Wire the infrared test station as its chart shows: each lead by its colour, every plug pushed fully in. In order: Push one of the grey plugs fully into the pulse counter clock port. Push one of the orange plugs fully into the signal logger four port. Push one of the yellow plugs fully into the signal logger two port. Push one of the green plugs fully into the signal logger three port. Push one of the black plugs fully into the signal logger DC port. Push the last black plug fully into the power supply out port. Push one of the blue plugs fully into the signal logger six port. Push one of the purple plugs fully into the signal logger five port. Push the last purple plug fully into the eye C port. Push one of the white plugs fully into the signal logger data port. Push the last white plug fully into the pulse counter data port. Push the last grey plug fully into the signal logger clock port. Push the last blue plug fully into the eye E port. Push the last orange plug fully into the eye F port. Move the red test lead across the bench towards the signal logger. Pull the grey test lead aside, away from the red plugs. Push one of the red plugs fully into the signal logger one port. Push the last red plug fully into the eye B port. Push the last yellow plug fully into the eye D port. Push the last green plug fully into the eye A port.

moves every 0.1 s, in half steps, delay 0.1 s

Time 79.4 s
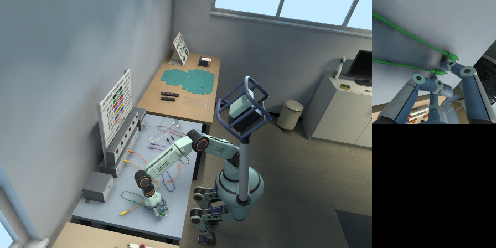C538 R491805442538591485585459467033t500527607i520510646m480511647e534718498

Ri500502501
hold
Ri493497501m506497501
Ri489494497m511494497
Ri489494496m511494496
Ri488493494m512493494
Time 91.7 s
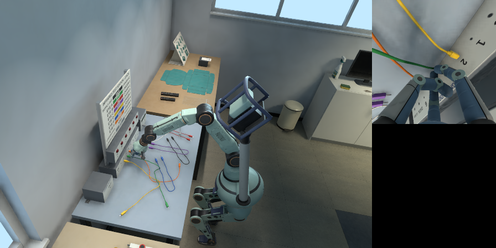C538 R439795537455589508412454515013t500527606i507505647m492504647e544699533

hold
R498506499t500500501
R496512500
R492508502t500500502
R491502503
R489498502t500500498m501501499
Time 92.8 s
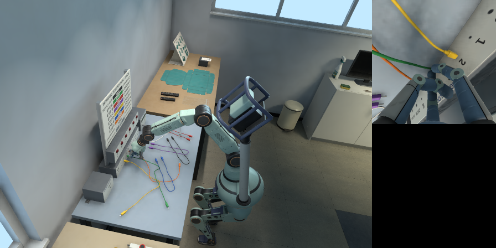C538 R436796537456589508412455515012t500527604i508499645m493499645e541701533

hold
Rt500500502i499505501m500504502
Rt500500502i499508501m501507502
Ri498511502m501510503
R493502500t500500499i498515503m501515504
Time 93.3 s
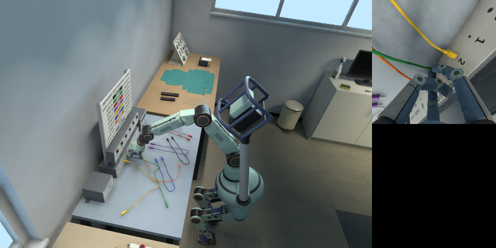C538 R436796538456589508412455515012t500526607i508499645m493499645e541702533

R508502498t500500497i499516503m499517504
R518496497i500517503m498518504
R507472507
R492450516i500493497m500493497
R491464513t500500501i500488497
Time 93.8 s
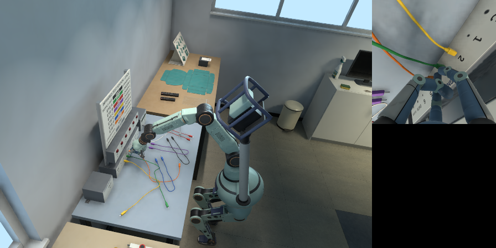C538 R438794538455589508412454515024t500527604i507514649m492514649e544699534

Rt500500502i499490498m501489497
R499498502
Rt500500502
Ri507505500m493505500
Rt500500499
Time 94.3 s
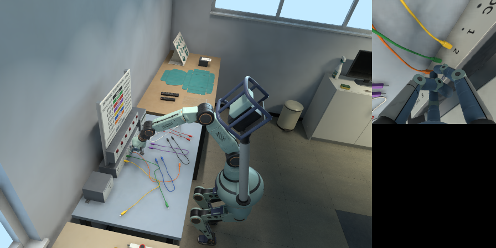C538 R437789540455589508412454515013t500527607i507504647m492504646e544699534

Rt500500498i508504500m493505500
Ri509505500m492505500
hold
hold
Rt500500501
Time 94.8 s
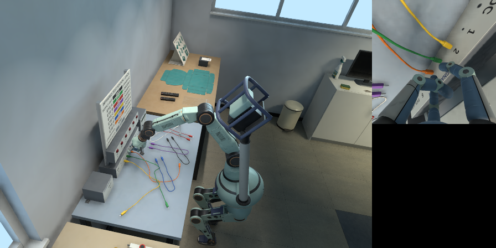C538 R437789540455589508412454515030t500527605i518511646m482510646e544699534

hold
Rt500500502
Rt500500502
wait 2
R523492505500504500500
R551486514500508500500
R574482533499518497500
R584484551500526496500
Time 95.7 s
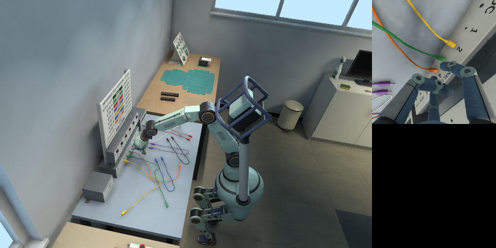C538 R442787541455589509413454518032t500527607i520511646m481511646e549695534

R585488564500530496500
R585492571501532498500
R583496575501532498500
R580498575501532498500
R579500577503534499500
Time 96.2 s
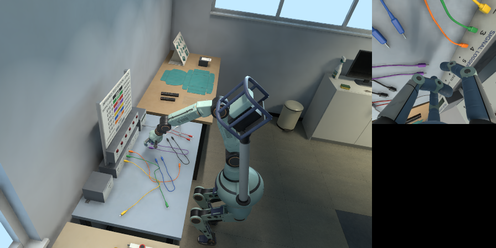C538 R466785559460589521420455541032t500527607i520511646m481511646e565686536

R576502577504534500500
R575504579504534500500
R576506582503534502500
R574512581505534503500
R572518580507534504500
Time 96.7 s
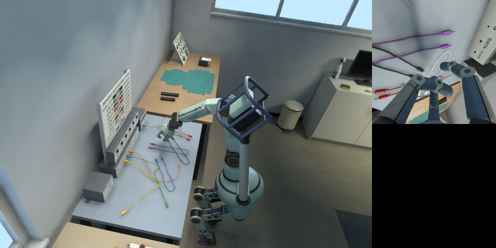C538 R487785580467588534437453562032t500527607i520511646m481511646e576682536

R562524571507530504500
R550530558506526506500
R533532538503518502500
R515526517502508501500
R507516507
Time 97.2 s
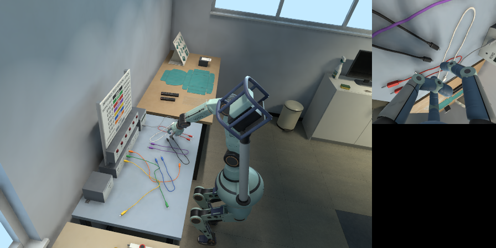C538 R502792597473585544456448573032t500527607i520511646m481511646e576682537

R502506504
hold
hold
hold
hold
R502522494501502498500
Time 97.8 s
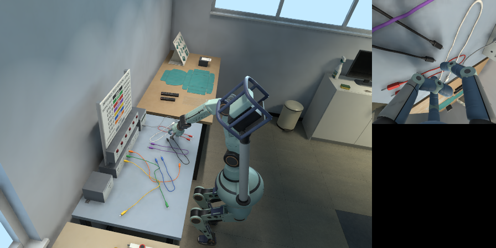C538 R503795598473585545458448574032t500527607i520511646m481511646e575682538

R502544489
R500548493500502500500
R499538497
R501526498
R501518498
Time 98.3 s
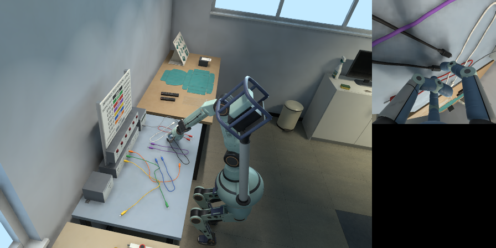C538 R503804597475585546459447574032t500527607i520511646m481511646e569685541

R500512500
R500506500
Rm500500501
Ri500499501m499500501
hold
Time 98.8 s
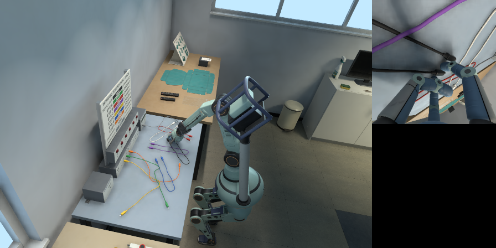C538 R504806597474585546459447574032t500527607i520512646m481512646e567686542

Ri500498502m498500502
hold
R502500504500496500500i501498501
R503496507500494500500i502498500m499499500
R501496506i501500498m501500498
hold
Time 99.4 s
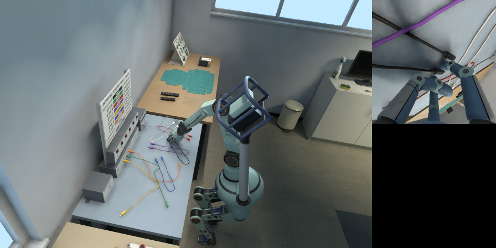C538 R504805597473585545457447573033t500527607i520510648m479511648e568685541

Ri500502499m501500499
Ri500501500
Ri493497501m507496501
Ri489494497m511494496
Ri489494497m512493496
Ri488493495m513493494
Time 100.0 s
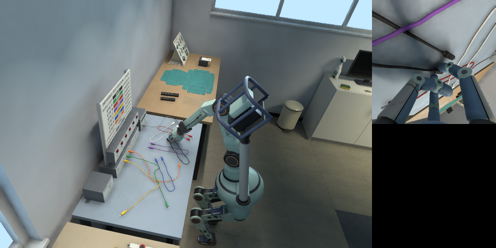C538 R504805598473585545457447573022t500527607i514508646m487508646e568685541

Ri488493494m512494494
Ri487494493m513495493
Ri487496494m512496494
Ri488498494m512498494
Rt500500498
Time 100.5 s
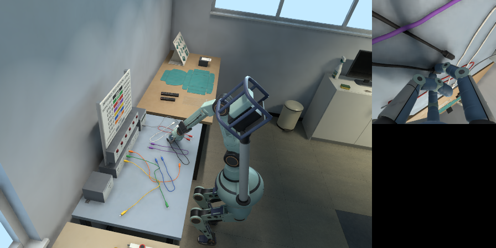C538 R504805598473585545457447573018t500527606i512504644m489503644e568685541

Rt500500497
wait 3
R504470491500504500500
R507440481500508500500
R511428476500500500500
R511434479500492500500
